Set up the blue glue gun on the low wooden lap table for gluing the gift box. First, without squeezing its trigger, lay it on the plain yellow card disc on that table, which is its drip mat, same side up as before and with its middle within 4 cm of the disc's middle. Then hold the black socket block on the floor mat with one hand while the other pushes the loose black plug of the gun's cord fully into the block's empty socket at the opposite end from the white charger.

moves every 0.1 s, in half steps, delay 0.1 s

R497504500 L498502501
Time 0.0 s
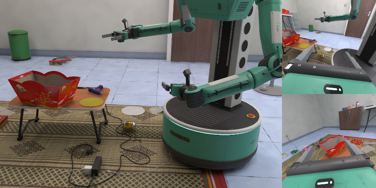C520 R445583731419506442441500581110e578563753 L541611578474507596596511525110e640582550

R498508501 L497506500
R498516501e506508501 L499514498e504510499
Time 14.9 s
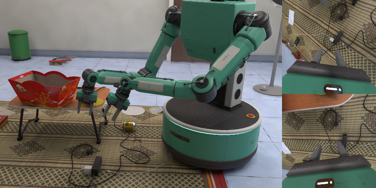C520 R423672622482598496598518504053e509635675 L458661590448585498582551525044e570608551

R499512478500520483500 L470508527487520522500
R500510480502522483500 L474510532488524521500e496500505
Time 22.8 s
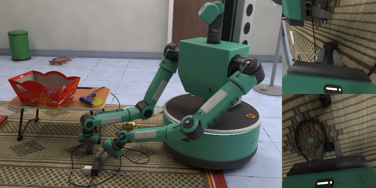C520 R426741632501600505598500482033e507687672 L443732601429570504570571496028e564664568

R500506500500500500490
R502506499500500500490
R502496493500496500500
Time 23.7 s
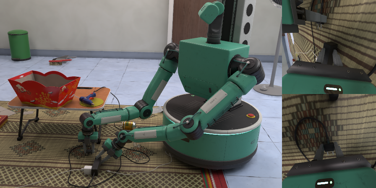C520 R426737627500600506600500504035e505686671 L443732601429570504570571496028e564664568

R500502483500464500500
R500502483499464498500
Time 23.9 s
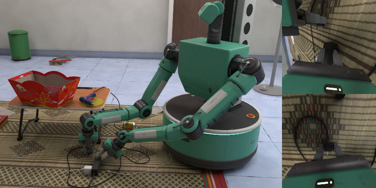C520 R426737625499600506598500517036e504686672 L443732601429570504570571496028e564664568

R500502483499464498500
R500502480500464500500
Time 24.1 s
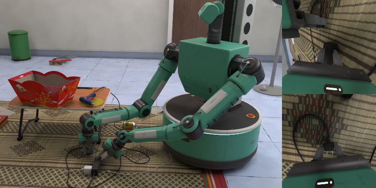C520 R426736623498600505595500530037e503685673 L443732601429570504570571496028e564664568

R500504480500462500500
R500502483500464500490e493496498
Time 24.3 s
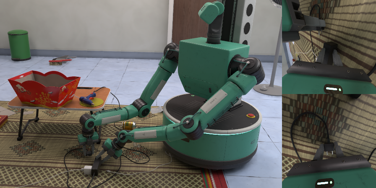C520 R426736621497600505590500543033e502685673 L443732601429570504570571496028e564664568

R500502483500464500490
R502504479500464500490
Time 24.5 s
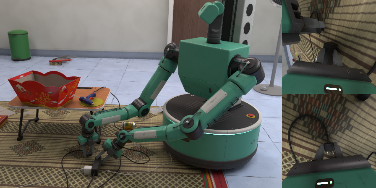C520 R426736619497600505584500555033e501684673 L443732601429570504570571496028e564664568

R500506480499464498490
R500508477499464498500
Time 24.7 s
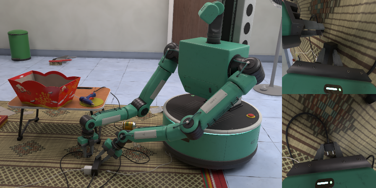C520 R426736617496600504575500566033e500684673 L443732601429570504570571496028e564664568

R500508477500464500500
R502510479500464500500
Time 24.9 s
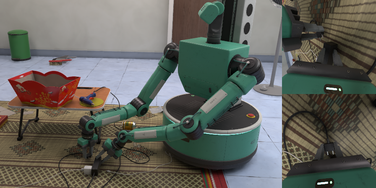C520 R426736614496600504566500575033e499683673 L443732601429570504570571496028e564664568

R500508480500464500500
R500508480500464500500
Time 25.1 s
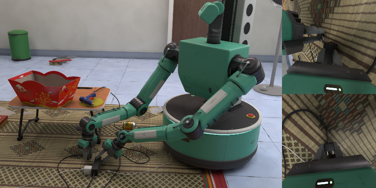C520 R427737612495600503555500584033e498682672 L443732601429570504570571496028e564664568

R500508477499464498500
R502510479499464498500
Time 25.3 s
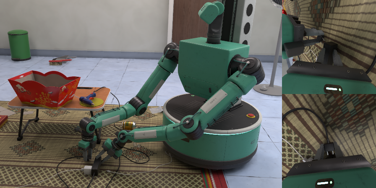C520 R427737610495600502543500590033e497681672 L443732601429570504570571496028e564664568

R500508477500464500500
R500508477500464500500
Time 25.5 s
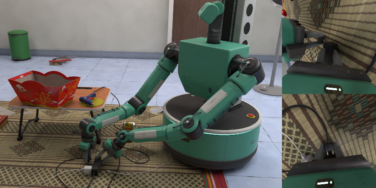C520 R427738608495600501531500595033e495680672 L443732601429570504570571496028e564664568

R500508477500464500500
R502510483500470500500
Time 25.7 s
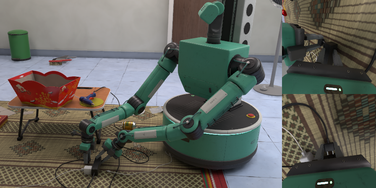C520 R427738605494600501518500598033e494679671 L443732601429570504570571496028e564664568

R500506487500480500500
R500506493500490497500
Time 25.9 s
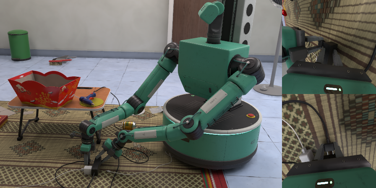C520 R427738603494600500508500600033e493679670 L443732601429570504570571496028e564664568

hold
hold
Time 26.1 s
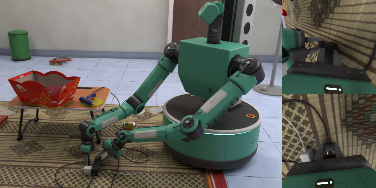C520 R427738603495600500505500600033e493678670 L443732601429570504570571496028e564664568

hold
R512504503500496500500
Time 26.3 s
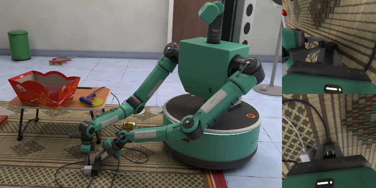C520 R427738603495600500505500600033e493678670 L443732601429570504570571496028e564664568

R522504506500492500500
R525506504
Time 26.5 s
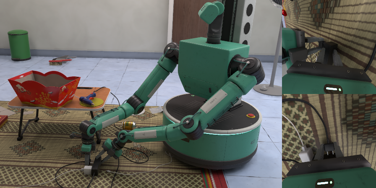C520 R429738603494600500503500600033e493678670 L443732601429570504570571496028e564664568

R523504500e516514508
R522506499
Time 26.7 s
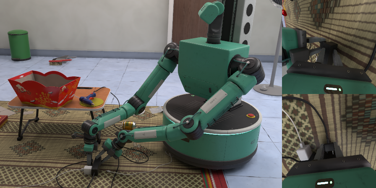C520 R431738603494600500502500600033e494680672 L443732601429570504570571496028e564664568

R520506500
R522504499
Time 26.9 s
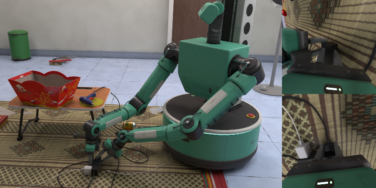C520 R433738603494600500502500600033e496681673 L443732601429570504570571496028e564664568

R524506499
R530512497
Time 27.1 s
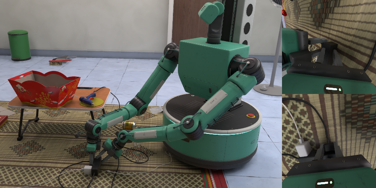C520 R434737603493600500502500600033e497682674 L444732602429571504570571496027e564664568

R535512496
R539512496
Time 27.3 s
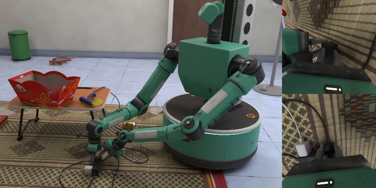C520 R435738604490600500503500600033e498683675 L445732602430571504571570496028e564664567

R544512495500496490500
R541512494
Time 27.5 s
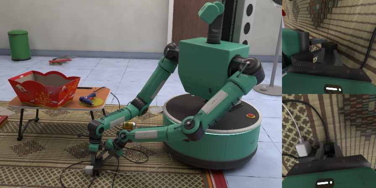C520 R436737604489599500503500600033e499684675 L446732602430572504571570496028e565664566

L482516499
hold
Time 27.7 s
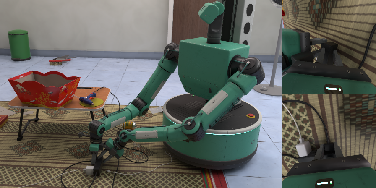C520 R437737604489599501503500600033e500684676 L446732602431572504572569496028e565665566

hold
R522512496
R509512496
R495512496
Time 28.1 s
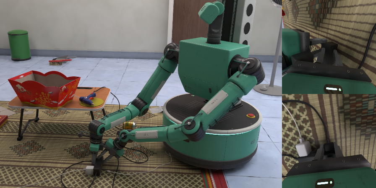C520 R437737604489599501503500600033e499684676 L446732602431572504572569496028e565664566

R486512498 L484514499501502504510
R486512501
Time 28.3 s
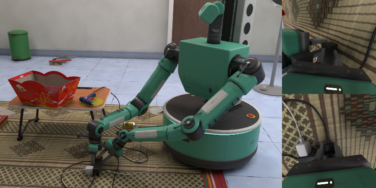C520 R435738603492600501502500600033e498683675 L445732601431572504572570496028e564664567

R487512502
R488510501 L500506500500500500500
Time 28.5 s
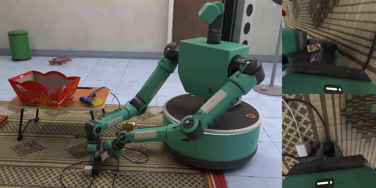C520 R434738603494600500501500600033e497682674 L444733601430571505571570495039e564664568

R490510503
R492510503
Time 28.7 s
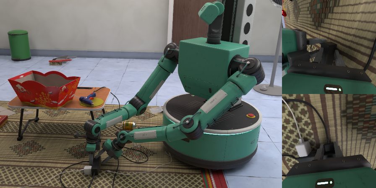C520 R433738603494600500501500600033e496681673 L443733601429571505570571495039e564664568

hold
hold
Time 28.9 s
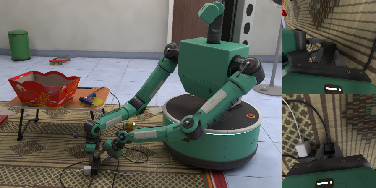C520 R433738603494600500501500600033e496681673 L443733601429570505570571495038e564664568

hold
R497512502502502499514 L500508500500500497508
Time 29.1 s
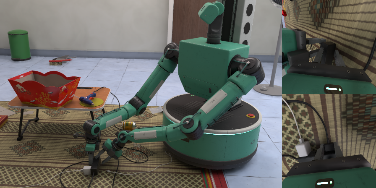C520 R433738603494600500501500600033e496681673 L443733601429570505570571495038e564664568

hold
R498508501
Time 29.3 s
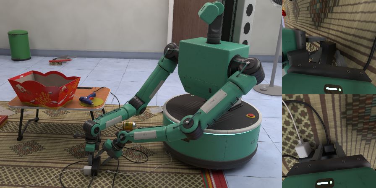C520 R433739603495600500501500600047e496681673 L444733601430571505571570495046e564664568

hold
L500500500
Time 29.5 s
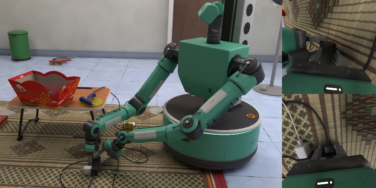C520 R432738603495600500501500600047e496681673 L443733601430571505571570495046e563664568

R496498501 L503496500
R493488500 L507488500
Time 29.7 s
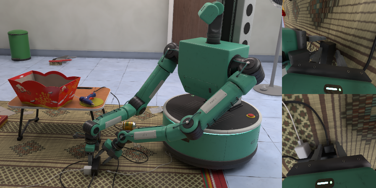C520 R432738603495600500501500600047e496681673 L444733601430571505571570495046e563664568

R487478500 L512480499
R480470500500500500505 L519470498500500500505
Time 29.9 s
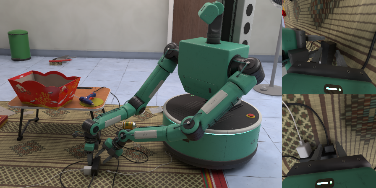C520 R432736603495600500501500600047e495681673 L445731601430571505571570495046e564664566

R468460501 L529460498e523500450
R462452503500500500505 L538452497500500500510e527498445
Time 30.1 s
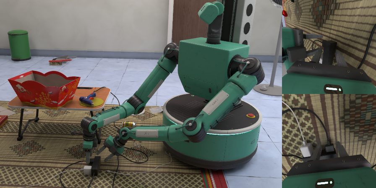C520 R429732603494600500501500600052e494679673 L447727601430571505571570495052e566664563

R457448502 L542448499e529498446
R457448502500500500503 L542450499500500500500e529498451
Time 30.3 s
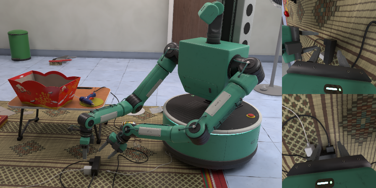C520 R425726604494600500501500600057e491677672 L451721601430571505571570495058e569664557

R461458502 L536458498e523496460
R473470500 L526470498e515496474
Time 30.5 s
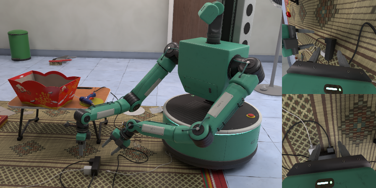C520 R420720604494600500501500600060e487674671 L456715601430571505571571495058e572664552

R487488500 L512488499e506496485
L503500500500500500503
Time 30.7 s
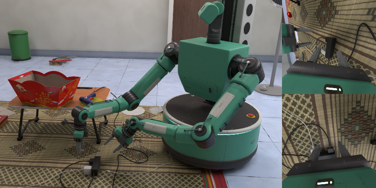C520 R418717604494600500501500600060e485672670 L459712601430571505571571495058e574664549

R500506500
hold
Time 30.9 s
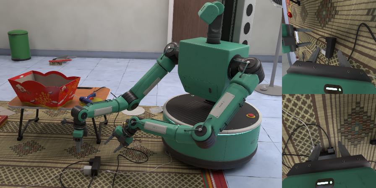C520 R418717604494600500501500600060e485671670 L459712601430571505571571495061e574663548

hold
hold
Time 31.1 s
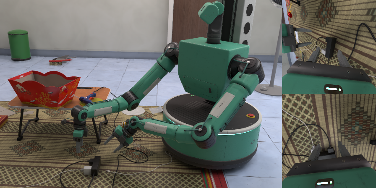C520 R418717604494600500501500600060e485671670 L459712601430571505571571495061e574663548

hold
hold
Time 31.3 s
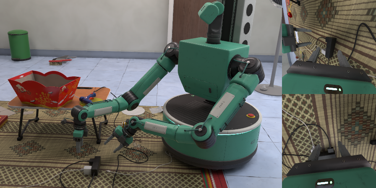C520 R418717604494600500501500600060e485671670 L459712601430571505571571495061e574664548

hold
hold
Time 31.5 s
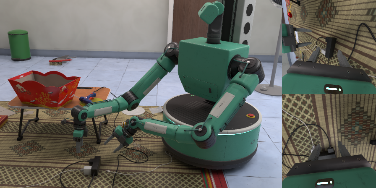C520 R418717604494600500501500600060e485671670 L459712601430571505571571495061e574664548

hold
hold
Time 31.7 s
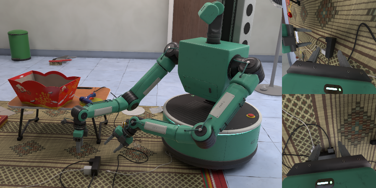C520 R418717604494600500501500600060e485671670 L459712601430571505571571495061e574664548

done
